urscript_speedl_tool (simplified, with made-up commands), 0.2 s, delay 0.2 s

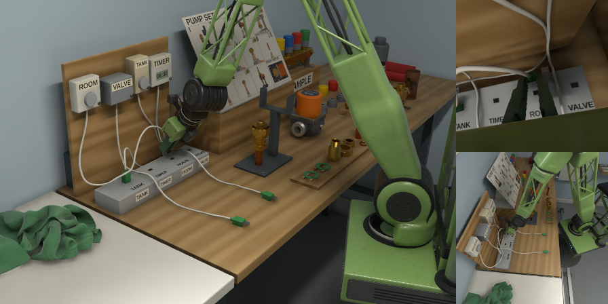R -160 687 1476, -48 81 35, 59 -1 81, 19. Base. Camera 756, 1 42 91, 100 -3 0

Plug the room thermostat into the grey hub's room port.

speedl(in_tool([-0.034, 0.001, -0.018, 0.00, 0.00, 0.00]), a=5)
rq_move(255)
set_base([0.000, 0.000, 0.00])
